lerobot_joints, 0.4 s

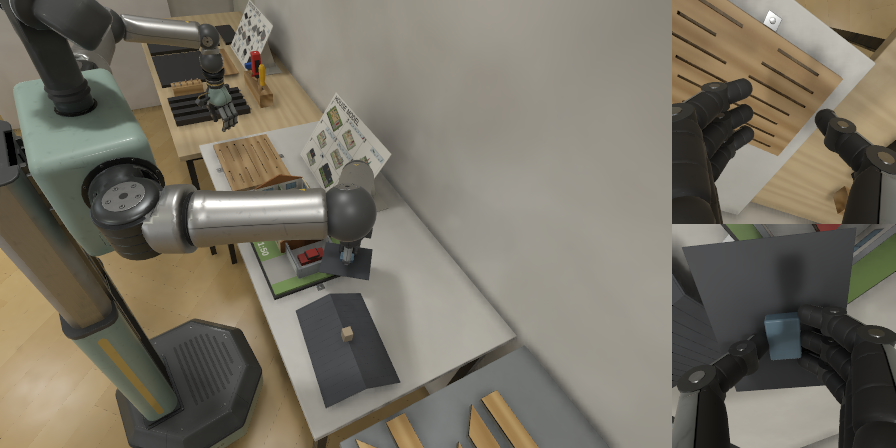R joints 96 34 -121 92 -63 4 101, 553 -224 90, 0 0 -100, 69 73 0, 24, tips 0 -21 145, 23 20 146, 0 20 146, -23 18 146. L joints 102 75 -111 96 -80 2 40, 464 500 163, 0 0 -100, -33 94 0, 53, tips 0 36 145, 23 -34 147, 0 -34 147, -23 -34 147. Torso joints 816. Base. Camera 81 -763 995, 41 54 -73, 83 -55 7
{"right_j1.pos": 96.2, "right_j2.pos": 34.2, "right_j3.pos": -120.6, "right_j4.pos": 91.6, "right_j5.pos": -62.7, "right_j6.pos": 4.0, "right_j7.pos": 100.5, "right_grip.pos": 19, "right_thumb_x.pos": 0.0, "right_thumb_y.pos": -20.9, "right_thumb_z.pos": 144.5, "right_index_x.pos": 23.0, "right_index_y.pos": 20.0, "right_index_z.pos": 146.5, "right_middle_x.pos": 0.0, "right_middle_y.pos": 20.4, "right_middle_z.pos": 146.4, "right_ring_x.pos": -23.0, "right_ring_y.pos": 18.4, "right_ring_z.pos": 146.0, "left_j1.pos": 102.0, "left_j2.pos": 74.8, "left_j3.pos": -111.4, "left_j4.pos": 95.9, "left_j5.pos": -79.9, "left_j6.pos": 1.9, "left_j7.pos": 40.2, "left_grip.pos": 42, "left_thumb_x.pos": 0.0, "left_thumb_y.pos": 36.3, "left_thumb_z.pos": 145.2, "left_index_x.pos": 23.0, "left_index_y.pos": -34.3, "left_index_z.pos": 146.8, "left_middle_x.pos": 0.0, "left_middle_y.pos": -34.3, "left_middle_z.pos": 147.1, "left_ring_x.pos": -23.0, "left_ring_y.pos": -34.1, "left_ring_z.pos": 146.9, "t1.pos": 815.6, "forward.pos": 0.0, "left.pos": 0.0, "turn_left.pos": 0.0}

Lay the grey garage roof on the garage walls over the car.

{"right_j1.pos": 97.6, "right_j2.pos": 28.9, "right_j3.pos": -121.4, "right_j4.pos": 99.8, "right_j5.pos": -61.4, "right_j6.pos": 1.9, "right_j7.pos": 89.9, "right_grip.pos": 7, "right_thumb_x.pos": 0.0, "right_thumb_y.pos": -11.4, "right_thumb_z.pos": 141.6, "right_index_x.pos": 23.0, "right_index_y.pos": 14.9, "right_index_z.pos": 145.2, "right_middle_x.pos": 0.0, "right_middle_y.pos": 13.9, "right_middle_z.pos": 144.6, "right_ring_x.pos": -23.0, "right_ring_y.pos": 14.7, "right_ring_z.pos": 145.0, "left_j1.pos": 102.1, "left_j2.pos": 74.8, "left_j3.pos": -111.4, "left_j4.pos": 95.9, "left_j5.pos": -80.0, "left_j6.pos": 2.0, "left_j7.pos": 40.3, "left_grip.pos": 42, "left_thumb_x.pos": 0.0, "left_thumb_y.pos": 36.7, "left_thumb_z.pos": 145.3, "left_index_x.pos": 23.0, "left_index_y.pos": -34.4, "left_index_z.pos": 146.8, "left_middle_x.pos": 0.0, "left_middle_y.pos": -34.3, "left_middle_z.pos": 147.2, "left_ring_x.pos": -23.0, "left_ring_y.pos": -34.1, "left_ring_z.pos": 146.9, "t1.pos": 814.9, "forward.pos": 0.0, "left.pos": 0.1, "turn_left.pos": 0.0}
